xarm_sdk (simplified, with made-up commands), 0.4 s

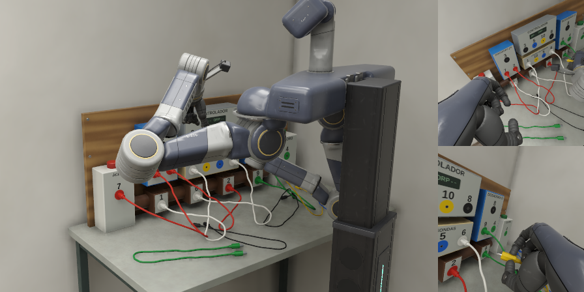R 409 -296 225, 51 -47 -72, 2 -83 56, 1, tips 18 35 106, 18 57 108, 6 45 62, -11 44 56, -22 42 51. L 341 113 429, -11 -33 -94, -91 41 -3, 13, tips 17 -27 106, 17 -67 108, 6 -43 74, -10 -40 66, -21 -39 60. Base. Camera -566 1260 769, 57 -78 -26, -80 -59 1
right.set_servo_cartesian([409.4, -296.3, 224.9, 142.0, -24.5, 19.5])
right.set_gripper_position(8)
right.move_thumb(17.8, 34.9, 105.8)
right.move_index(18.5, 56.7, 107.7)
right.move_middle(6.3, 44.8, 62.5)
right.move_ring(-10.6, 43.5, 56.1)
right.move_little(-22.0, 41.7, 50.8)
left.set_servo_cartesian([341.2, 113.3, 428.7, -178.0, -20.2, -114.7])
left.set_gripper_position(111)
left.move_thumb(17.0, -27.4, 106.2)
left.move_index(17.4, -66.5, 107.6)
left.move_middle(6.4, -43.3, 73.7)
left.move_ring(-9.6, -39.9, 65.8)
left.move_little(-21.1, -38.7, 59.7)
base.move(0.0, 0.0, 0.0)

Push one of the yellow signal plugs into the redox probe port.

right.set_servo_cartesian([408.7, -301.3, 223.8, 142.2, -24.6, 19.4])
right.set_gripper_position(0)
right.move_thumb(19.1, 47.8, 98.6)
right.move_index(21.5, 42.6, 99.2)
right.move_middle(6.3, 45.3, 62.2)
right.move_ring(-10.7, 43.7, 55.9)
right.move_little(-21.5, 41.6, 51.0)
left.set_servo_cartesian([340.4, 107.4, 429.4, -178.1, -19.9, -114.7])
left.set_gripper_position(114)
left.move_thumb(16.4, -27.1, 106.3)
left.move_index(17.3, -67.0, 107.7)
left.move_middle(6.4, -43.9, 73.0)
left.move_ring(-9.6, -39.8, 65.8)
left.move_little(-20.9, -38.7, 59.7)
base.move(1.8, 17.3, 1.9)
